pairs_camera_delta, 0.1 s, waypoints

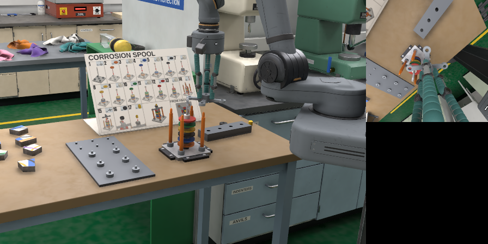R 74 -91 1539, -3 95 32, 91 -11 41, 29. Camera 1401, 3 -95 -32

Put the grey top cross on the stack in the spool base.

position x=-32 y=-18 z=-17 rotation rx=-0.5 ry=+1.8 rz=+0.9 grip=-6
